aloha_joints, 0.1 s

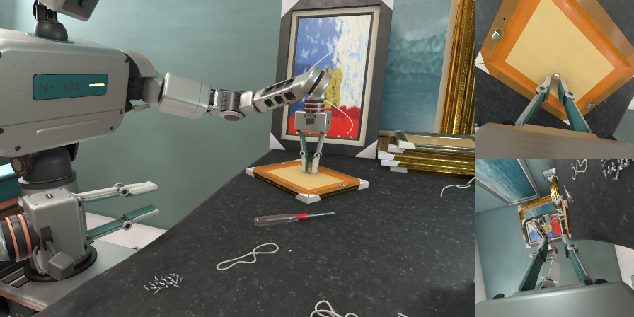R joints 5 34 1 129 -90 57 -163, 491 -153 899, 40 91 0, -1 1 -100, 34. L joints 83 39 -51 72 118 -138 -24, 695 399 832, 1 -1 -100, -99 15 -1, 18. Torso joints 179. Camera 844 -580 1123, -36 89 -26, 93 38 1
[1.450, 0.687, -0.883, 1.255, 2.060, -2.403, -0.412, 0.12, 0.083, 0.597, 0.018, 2.252, -1.568, 0.995, -2.845, 0.24, 0.179]

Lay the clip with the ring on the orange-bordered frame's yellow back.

[1.450, 0.687, -0.884, 1.255, 2.061, -2.403, -0.411, 0.16, 0.083, 0.597, 0.018, 2.252, -1.568, 0.996, -2.845, 0.24, 0.179]
